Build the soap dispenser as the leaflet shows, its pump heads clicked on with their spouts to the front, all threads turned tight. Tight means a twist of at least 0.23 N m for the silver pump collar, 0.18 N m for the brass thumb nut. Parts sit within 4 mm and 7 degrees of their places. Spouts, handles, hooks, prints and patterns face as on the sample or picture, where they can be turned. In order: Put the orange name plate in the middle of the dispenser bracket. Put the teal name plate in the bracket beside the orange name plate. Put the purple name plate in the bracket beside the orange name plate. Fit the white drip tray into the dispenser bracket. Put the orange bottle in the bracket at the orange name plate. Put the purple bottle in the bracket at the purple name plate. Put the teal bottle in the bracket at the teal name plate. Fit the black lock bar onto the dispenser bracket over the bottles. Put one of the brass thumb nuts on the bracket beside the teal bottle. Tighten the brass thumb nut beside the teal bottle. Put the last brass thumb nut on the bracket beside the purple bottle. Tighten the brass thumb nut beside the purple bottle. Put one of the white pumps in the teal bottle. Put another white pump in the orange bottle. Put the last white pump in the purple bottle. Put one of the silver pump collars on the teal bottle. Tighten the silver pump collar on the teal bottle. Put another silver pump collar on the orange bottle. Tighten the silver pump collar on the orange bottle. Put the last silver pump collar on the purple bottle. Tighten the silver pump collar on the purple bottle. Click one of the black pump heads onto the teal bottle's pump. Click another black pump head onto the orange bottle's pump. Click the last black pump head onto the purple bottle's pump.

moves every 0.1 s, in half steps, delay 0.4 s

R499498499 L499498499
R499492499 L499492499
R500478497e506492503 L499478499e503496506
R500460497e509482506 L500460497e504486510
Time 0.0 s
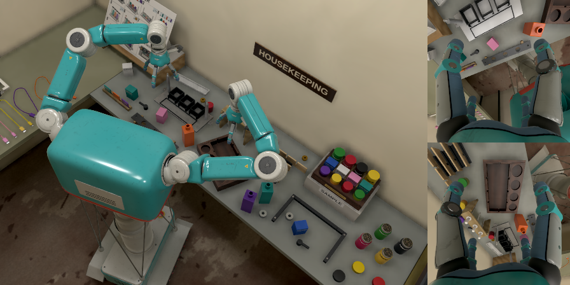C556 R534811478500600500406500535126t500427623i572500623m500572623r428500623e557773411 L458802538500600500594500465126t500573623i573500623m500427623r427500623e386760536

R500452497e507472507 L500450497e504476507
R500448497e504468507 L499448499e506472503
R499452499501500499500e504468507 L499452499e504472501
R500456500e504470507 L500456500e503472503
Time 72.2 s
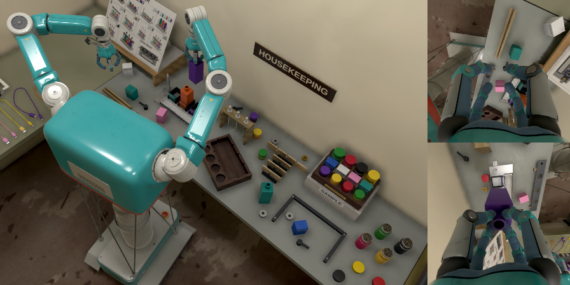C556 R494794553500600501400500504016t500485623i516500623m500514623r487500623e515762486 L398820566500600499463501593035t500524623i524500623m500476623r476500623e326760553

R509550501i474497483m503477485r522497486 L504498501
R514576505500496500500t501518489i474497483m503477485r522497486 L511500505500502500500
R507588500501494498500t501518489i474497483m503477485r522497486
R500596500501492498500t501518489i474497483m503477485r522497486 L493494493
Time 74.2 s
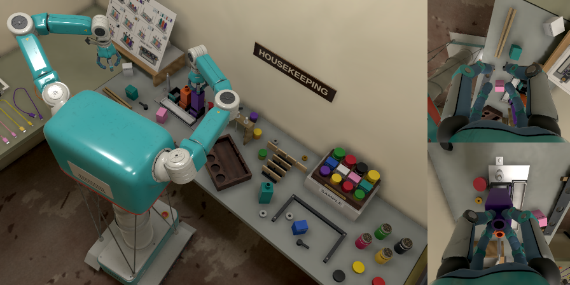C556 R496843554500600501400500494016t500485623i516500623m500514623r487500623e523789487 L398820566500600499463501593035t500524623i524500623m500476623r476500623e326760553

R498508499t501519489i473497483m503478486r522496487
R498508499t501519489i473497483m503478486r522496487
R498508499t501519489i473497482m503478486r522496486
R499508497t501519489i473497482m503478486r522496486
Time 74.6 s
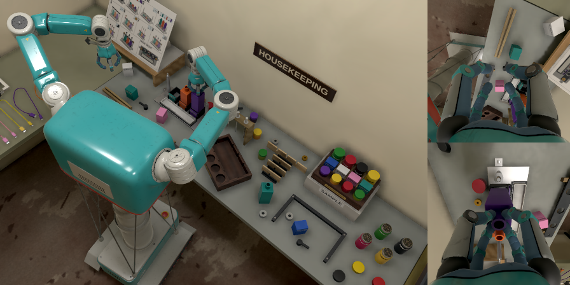C556 R496846554501600499400501495016t500485623i516500623m500514623r487500623e523790487 L398820566500600499463501593035t500524623i524500623m500476623r476500623e326760553

R499508497t501519489i473496482m503478486r522496486
R499508497t501519489i473496483m503478486r522496487
R498508499t501519489i473496483m503478486r522496487
R498506499t501519489i473496483m503478486r522496487
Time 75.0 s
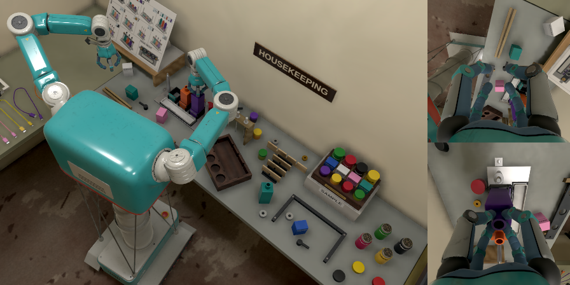C556 R496848554501600499400501494016t500485623i516500623m500514623r487500623e522791487 L398820566500600499463501593035t500524623i524500623m500476623r476500623e326760553

R498506499t501519489i473496482m503478486r522496486
R499508497t501519489i473496482m503478486r522496486
R501508498t501519489i473496482m503478486r522496486
R500508500t501519489i473496482m503478486r522496486
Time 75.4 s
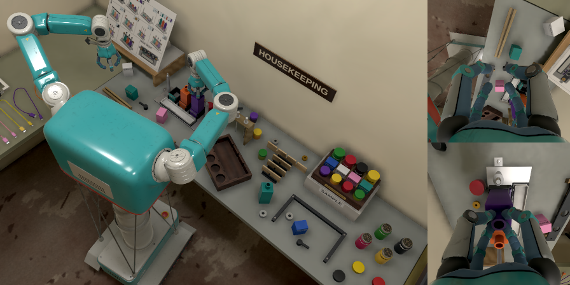C556 R496851554501600499400501495016t500485623i516500623m500514623r487500623e522793487 L398820566500600499463501593035t500524623i524500623m500476623r476500623e326760553

R498508499t501519489i473496482m503478486r522496486
R499508497t501519489i473496482m503478486r522496486
R499508497t501519489i473496482m503478486r522496486
Rt501519489i473496482m503478486r521496486
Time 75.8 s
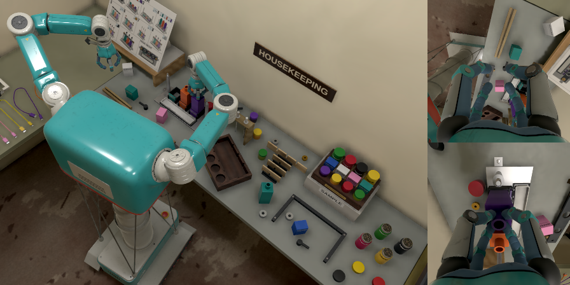C556 R496854554501600500400501495016t500485623i516500623m500514623r487500623e522794487 L398820566500600499463501593035t500524623i524500623m500476623r476500623e326760553

R498502499t501521487i470496480m503475484r524496484
Rt501523485i468497477m503472481r527496481
R500498500t501525483i465497473m503470477r530497478
R498498499t501525483i465497473m503470477r530497478
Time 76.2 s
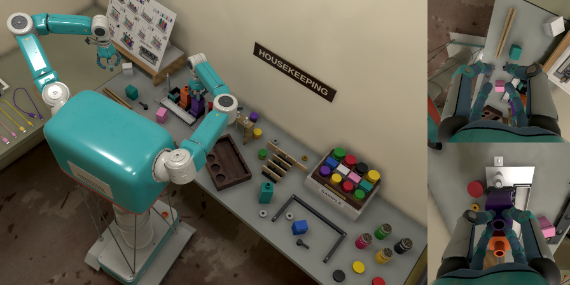C556 R496855554501600500400501495016t500485623i516500623m500514623r487500623e522795487 L398820566500600499463501593035t500524623i524500623m500476623r476500623e326760553

Rt501524484i466497474m503470478r529497479
Rt501524485i466497475m503470478r529496479
Rt501524485i466497474m503470478r529496479
Rt501524485i466497474m503470478r529496479
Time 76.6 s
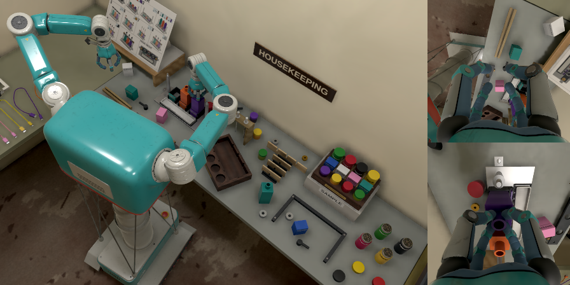C556 R496855554501600499400501494015t500485623i515500623m500514623r487500622e522795487 L398820566500600499463501593035t500524623i524500623m500476623r476500623e326760553

Rt501523485i467498475m502471479r528498480
Rt500512494i482498490m502485492r515498492
Rt500499500i500500501m500500501r500500501
Rt500498500i501500500m500501500r499500500
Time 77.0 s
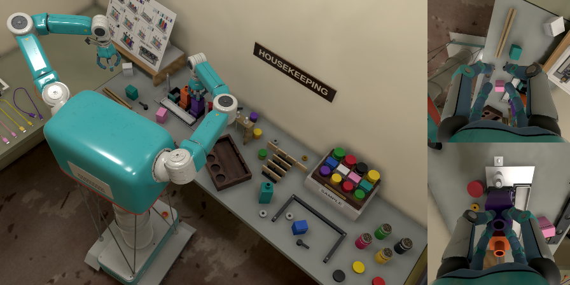C556 R496855554501600499400501495015t500485623i515500623m500514623r487500622e522795487 L398820566500600499463501593035t500524623i524500623m500476623r476500623e326760553

Rt500498500i502500500m500503500r497500500
Rt500497499i503500499m500503499r497500499
Rt500496499i504500499m500506499r494500499
Rt500496500m500505500r495500500
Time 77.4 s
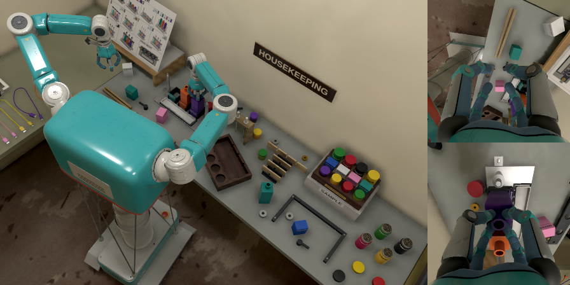C556 R496855554501600500400501494020t500482623i518500624m500515623r485500623e522795487 L398820566500600499463501593035t500524623i524500623m500476623r476500623e326760553

Rt500499501i502500500
R498486499
R498472499
R503452492
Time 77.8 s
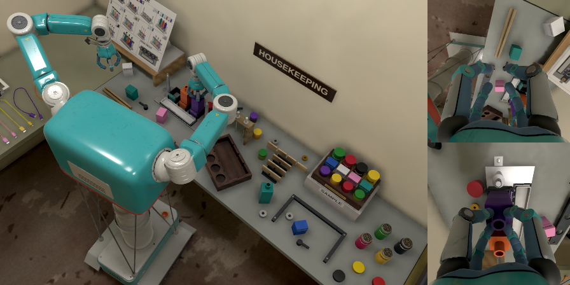C556 R496855554501600499400501494027t500479622i521500623m500519622r481500622e522795487 L398820566500600499463501593035t500524623i524500623m500476623r476500623e326760553

R508434484t500499499r499500500
R526436457500506500500t500496499i504500500m500504500r496500500
R549452422500518500500t500496500
R564472399500524500500
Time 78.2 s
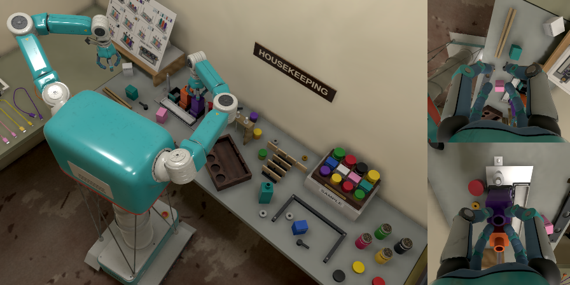C556 R496850554501600499400501494029t500479624i521500623m500521623r479500623e523793487 L397820566500600499463501593035t500524623i524500623m500476623r476500623e326760553

R570486390500524500500e593490403
R567494391500522500500e580490400 Le500500500
R568496389500522500500e572490394
R568498389497522501500 Le500508500
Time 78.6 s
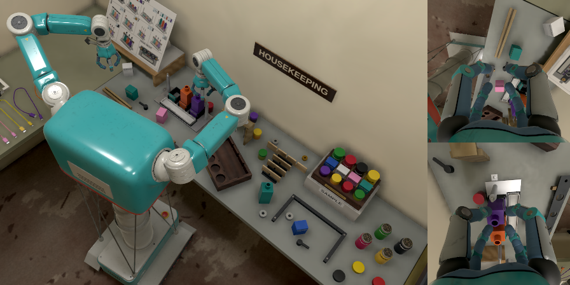C556 R507839536501600500400501508036t500475623i525500623m500524623r476500623e539788475 L398820566500600499463501593035t500524623i524500623m500476623r476500623e326760553

R569490392500522500500e549490386
R567492391500522500500e538492381
R567498391497522501500e527482376
R569494392500524500500
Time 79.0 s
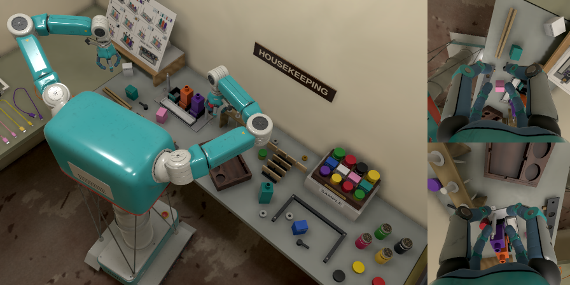C556 R523838512501600500403501525036t500475623i525500623m500525623r475500623e555785451 L398820566500600499463501593035t500524623i524500623m500476623r476500623e326761553

R566496393500522500500
R567494391499522502500
R569494392499524502500
R567494391500524500500
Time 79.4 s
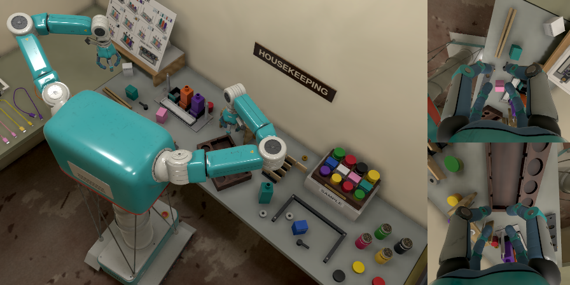C556 R536838491501600500408501540036t500475623i525500623m500525623r475500623e561781422 L398821566500600499463501593035t500524623i524500623m500476623r476500623e326761553

R567494391500522500500
R568494394500522500500
R569496395500522500500
R560514405500520500500
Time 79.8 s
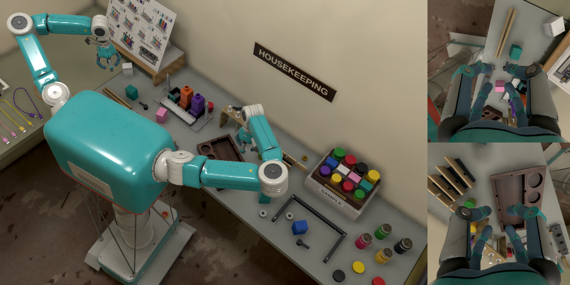C556 R552837466500600500417500555036t500475623i525500623m500525623r475500623e556773394 L398820566500600499463501593035t500524623i524500623m500476623r476500623e326760553

R545540429500516500500
R529550457500510500500
R515544481
R503528495
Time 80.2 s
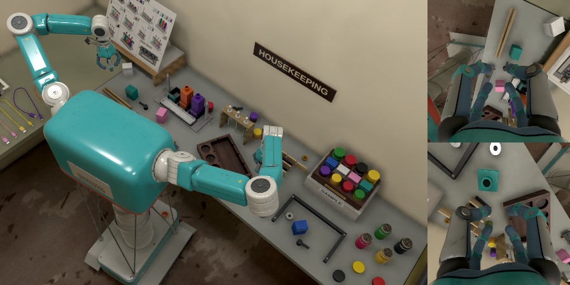C556 R566838443500600501427500568036t500475623i525500623m500525623r475500623e544762378 L397820566500600499463501593035t500524623i524500623m500476623r476500623e326760553

R498510499
hold
hold
R500514500498500499500
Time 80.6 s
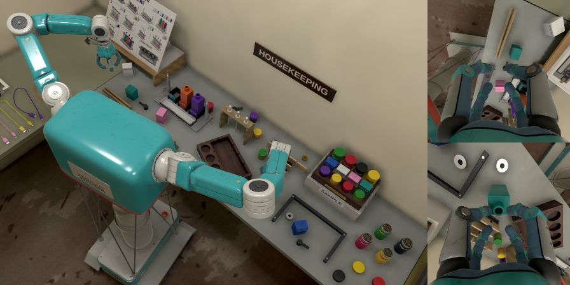C556 R570848437500600500430500571036t500475623i525500623m500525623r475500623e543762377 L398820566500600499463501593035t500524623i524500623m500476623r476500623e326760553

R500532500
R500538500
R500534500
R500518500
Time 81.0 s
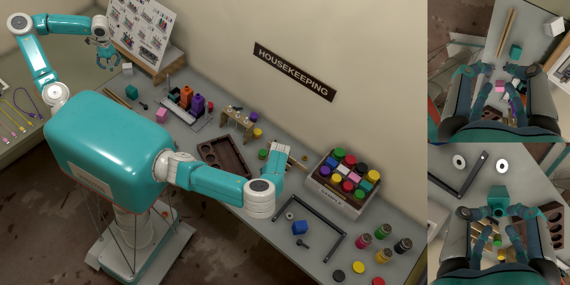C556 R570849437501600500430501571036t500475623i525500623m500525623r475500623e544763378 L397820566500600499463501593035t500524623i524500623m500476623r476500623e326760553

hold
R498498499
Rt500505500i496500500m500496500r503500500
R499498497i495500500r504500500
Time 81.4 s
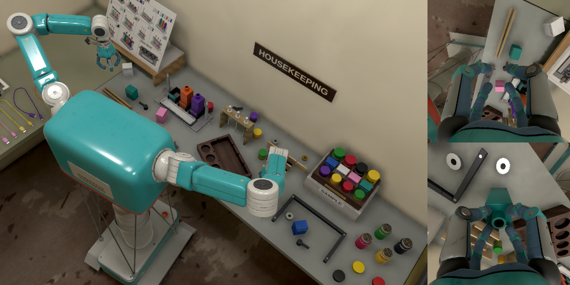C556 R571856438501600500430501571036t500475623i525500623m500525623r475500623e546766380 L397820566500600499463501593035t500524623i524500623m500476623r476500623e326760553

Rt500505500i495500500m500495500
Rt500505500i495500500m500495500r504500500
Rt500505500i495500500m500495500r504500500
Rt500505500i495500500m500495500r504500500
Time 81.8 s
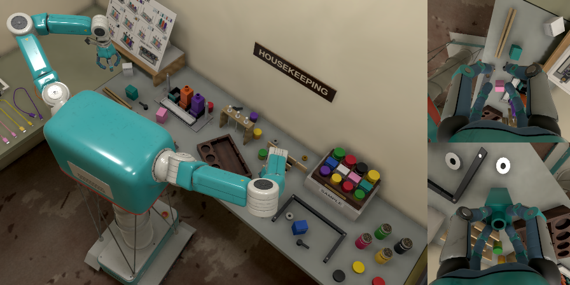C556 R570856437501600500430501571030t500479623i522500623m500522623r478500623e546766380 L397820566500600499463501593035t500524623i524500623m500476623r476500623e326760553

Rt500505500i495500500m500495500r504500500
Rt500501500i494500500m500495500r504500500
Ri499500499m500500499r504500500
Rt500500499i500500499m500500499r505500500
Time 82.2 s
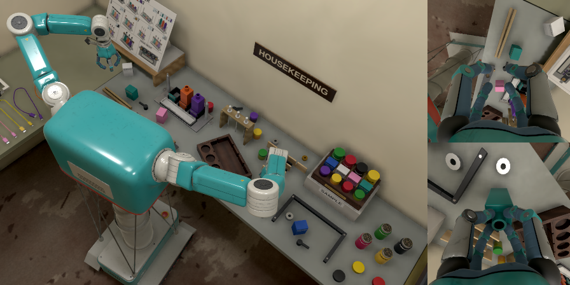C556 R570856437501600500430501571020t500484623i518500623m500518623r481500623e546766380 L397820566500600499463501593035t500524623i524500623m500476623r476500623e326760553

Rt500508497i490500496m500491496r507500497
Rt500516492i477500488m500478489r518500490
Rt500520489i472500483m500473484r523500485
Rt500518489r523500485
hold
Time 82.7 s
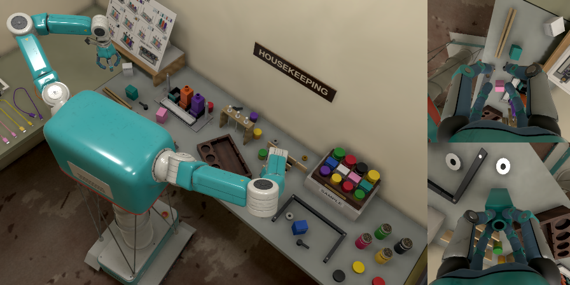C556 R571856437501600500430501571020t500484624i517500624m500517623r485500624e546766380 L397820566500600499463501593035t500524623i524500623m500476623r476500623e326760553

hold
R498484499
R498468499
R498448503
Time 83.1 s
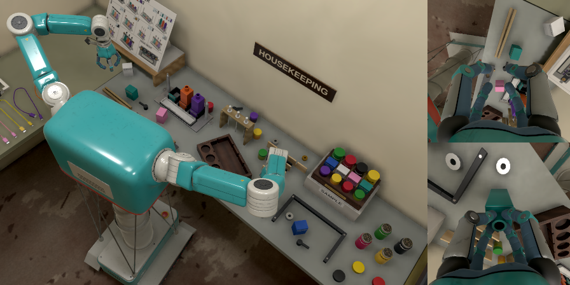C556 R571856437501600500430501571016t500486623i515500623m500515623r486500623e546766380 L397820566500600499463501593035t500524623i524500623m500476623r476500623e326760553

R494432508
R488414526t500518489i472500482m501473483r524500484
R479406546500498500500t500521487i470500479m501470480r526500481
R469416568t500523485i467500476m501468477r529500478 L500498500
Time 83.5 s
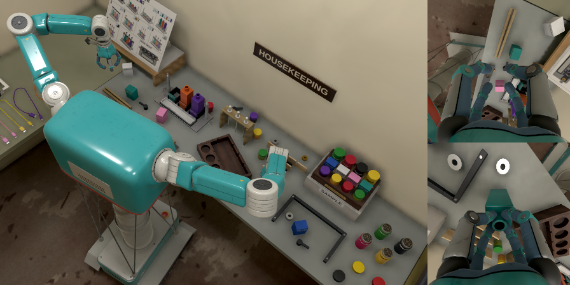C556 R570852437501600500430501571016t500486623i515500623m500515623r486500623e545763378 L397820566500600499463501593035t500524623i524500623m500476623r476500623e326760553

R461432585500498500500t500524484i466500474m501467475r530500477
R460440593500496500500
R458444597500496500500e550536584
R456446600e545526599
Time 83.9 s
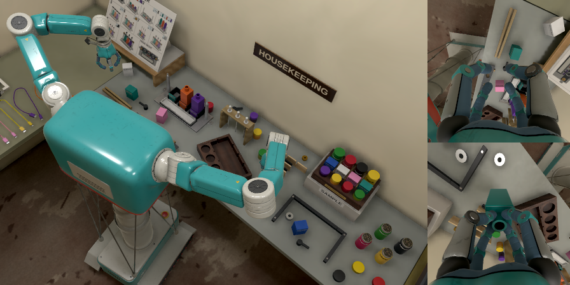C556 R567834446501600500429501571015t500487623i515500623m500515623r486500622e545763380 L397820566500600499463501593035t500524623i524500623m500476623r476500623e326760553

R456448600500498500500
R455450597500496500500
R456448596m501467476
R458446597500498500500
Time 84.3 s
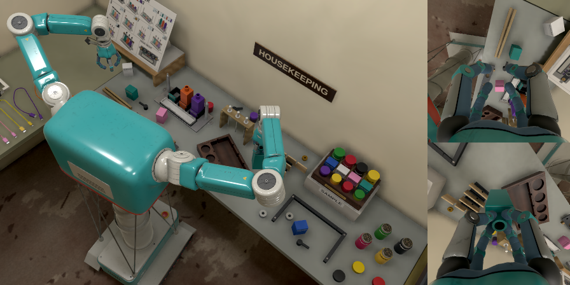C556 R558821467501600500428501569015t500487623i515500623m500515623r486500622e556770397 L398820566500600499463501593035t500524623i524500623m500476623r476500623e326761553

R457448598502496501500e490486613
R454448599e477468607
R454448595500498500500e465450597
R458452585e460452586
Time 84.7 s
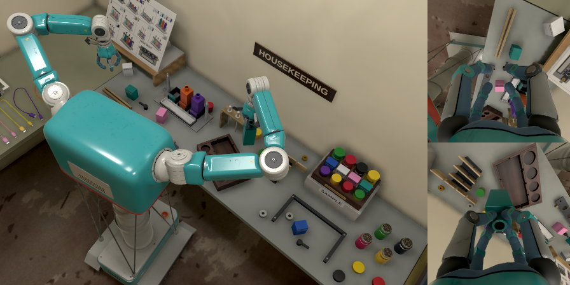C556 R548810489500600499426501568015t500487623i515500623m500515623r486500622e560773423 L398820566500600499463501593035t500524623i524500623m500476623r476500623e326760553

R466460573503498499500m501467476e460458567
R476472551m501467476e468470548
R484480532m501467476
R492488516500498500500i466501474m501467476r530501477
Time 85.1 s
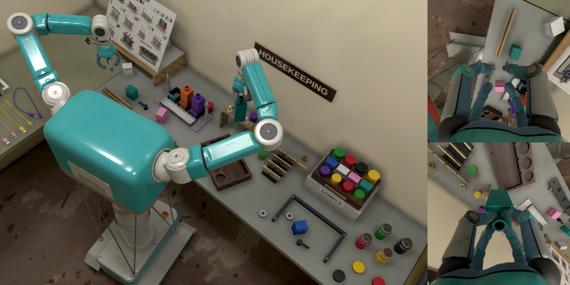C556 R537798513500600499425501566015t500487623i515500623m500515623r486500622e552763446 L398820566500600499463501593035t500524623i524500623m500476623r476500623e326761553

Ri466501474m502467476r530501477
Ri466501474m502467476r530501477
Ri466501474m502467476r530501477
Ri466501474m502467476r530501477
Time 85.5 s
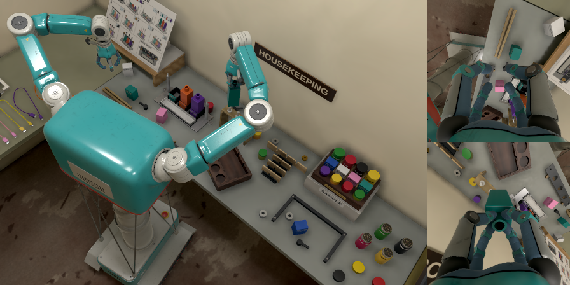C556 R533794522500600500424500565015t500487623i515500623m500515623r486500622e547759454 L398820566500600499463501593035t500524623i524500623m500476623r476500623e326761553

Ri466501474m502467476r530501477
Ri466501474m502467476r530501477 B500500502
Ri466501474m502467476r530501477 B500500510
Ri466501474m502467476r530501477 B499500523
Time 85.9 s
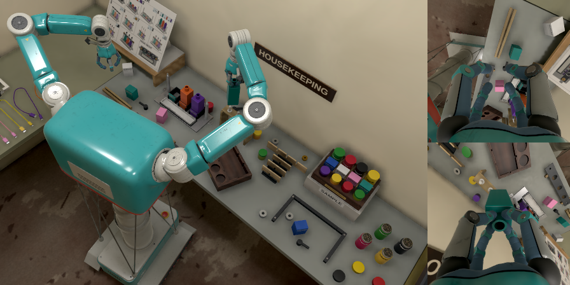C556 R533794522500600500424500565015t500487623i515500623m500515623r486500622e547759454 L398820566500600499463501593035t500524623i524500623m500476623r476500623e326761553

Ri466501474m502467476r530501477 L497498498 B499500537
R494496498t501523484i466501474m502467476r530501477 L495496497 B499502547
Rt501523484i466501474m502467476r530501477 B499503555
R500498503t501523484i466501474m502467476r530501477 L500498500 B498505564
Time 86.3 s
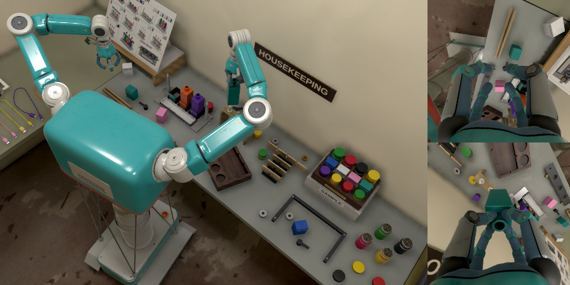C556 R532794525500600500422500563015t500487623i515500623m500515623r486500622e547759457 L395820565500600499460501592035t500524623i524500623m500476623r476500623e323761550

Ri466501474m502467476r530501477 B498506569
R499496499t501523485i466501474m502467476r530501477 L497498497 B498509573
Rt501523485i466501474m502467476r530501477 B498511575
R498498501t501523485i466501474m502467476r530501477 B499513578
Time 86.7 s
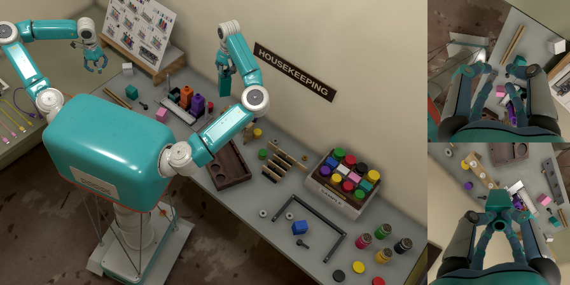C556 R518794541500600500413500550015t500487623i515500623m500515623r486500622e545759477 L377820559500600499446501584035t500524623i524500623m500476623r476500623e309761532

Rt501523485i466501474m502467476r530501477 B500516578
Rt501523485i466501474m502467476r530501477 L498498501 B501518573
Rt501523485i466501474m503467476r530501477 B501521563
Rt501523485i466501474m503467476r530501477 B501523553
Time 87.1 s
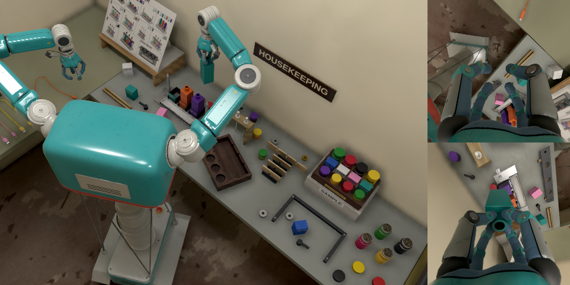C556 R500794557500600500405500533015t500487623i515500623m500515623r486500622e537759502 L358820547501600499431501573035t500524623i524500623m500476623r476500623e294761504

Rt501523485i466501474m503467476r530501477 B501525542
R502498499t501523485i466501474m503467476r530501477 B501527534
Rt501523485i466501474m503467476r530501477 L501498502 B501528524
Rt501523485i466501474m503467477r530501477 B500530512
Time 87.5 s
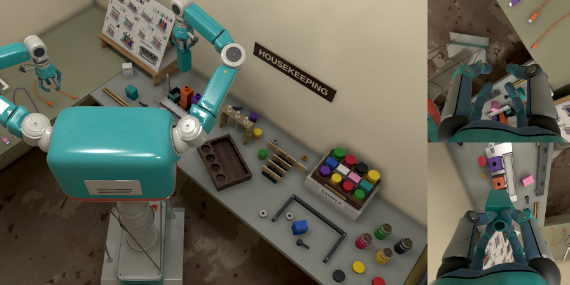C556 R475794571500600500401500511015t500487623i515500623m500515623r486500622e524759525 L338820531501600499417501556035t500524623i524500623m500476623r476500623e286761477

R503496497t501523485i466501474m503467477r530501477
Rt501523485i466501474m503467476r530501477 L503496495
Rt501523485i466501474m503467476r530501477
Rt501523485i466501474m503467476r530501477
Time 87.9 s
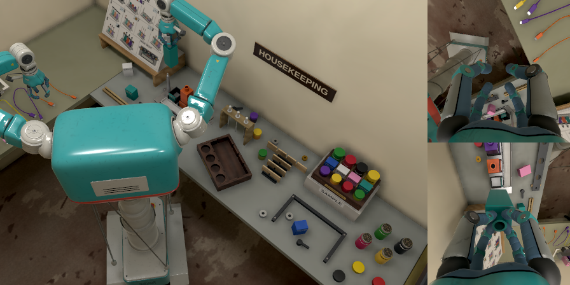C556 R464794577500600499400500501015t500487623i515500623m500515623r486500622e519759533 L332821524501600499412501548035t500524623i524500623m500476623r476500623e285761468

Rt501523485i466501474m503467476r530501477
Rt501523485i466501474m503467476r530501477
Rt501523485i466501474m503467476r530501477
Rt501523485i466501474m503467476r530501477
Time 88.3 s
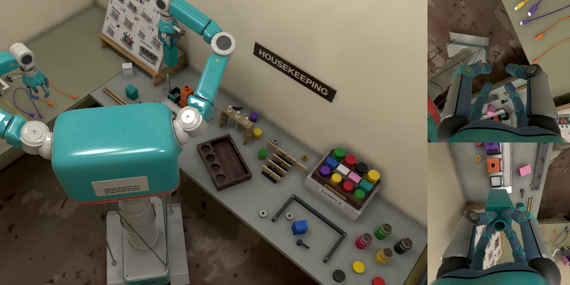C556 R464794577500600500400500501015t500487623i515500623m500515623r486500622e519759533 L332820524501600499412501548035t500524623i524500623m500476623r476500623e285761468

Rt501523485i466501473m503467476r530501477
Rt501523485i466501473m503467476r530501477
R501502498t501523485i465501473m503467476r530502477 B500500500
R504518499t501523485i466501474m503467476r530502477
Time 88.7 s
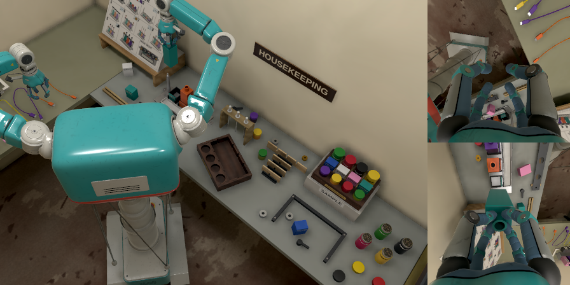C556 R464794577500600500400500501015t500487623i515500623m500515623r486500622e519759533 L332820524501600499412501548035t500524623i524500623m500476623r476500623e285761468

R504540501500496500500t501523485i466501473m503467476r530502477
R511560501500496500500t501523485i466502473m503467476r530502477
R513580500500496500500t501523485i465502473m503467476r530502477
R513596502500494500500t501523485i465502473m503467476r530502477
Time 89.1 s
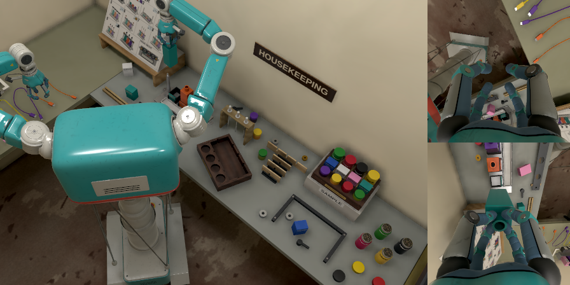C556 R464796577500600500400500501015t500487623i515500623m500515623r486500622e519760534 L332820524501600499412501547035t500524623i524500623m500476623r476500623e285761467

R513604502500494500500t501523485i465502473m503467476r530502477e523544501
R511604501502494501500t501521487i467502476m503469478r528502480e521540500
R508596500502494501500t501522486i467502475m503468477r529502479
R506582500500498500500t501523485i465502473m503467476r530502477
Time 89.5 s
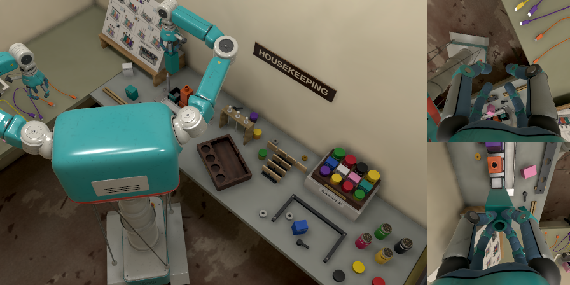C556 R466811578500600500400500498015t500487623i515500623m500515623r486500622e524769535 L332820523501600499412501547035t500524623i524500623m500476623r476500623e285761467

R504566501t501521487i467502476m503469479r528502480
R502546499t501516491i473502483m504475485r522502486
R499526498t501518489i470502479m504472482r525502483
Rt501521487i468502476m504469479r527502480
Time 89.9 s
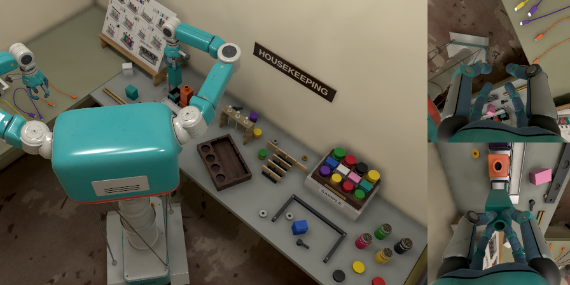C556 R469833578500600500400500493015t500487623i515500623m500515623r486500622e527778535 L332820523501600499412501547035t500524623i524500623m500476623r476500623e285761467

R501498498t501523485i465502473m503467476r530502477
R501496498t501523485i465502473m503467476r530502477
Rt501523485i465502473m503467476r530502477
R499498498t501523485i465502473m503467476r530502477
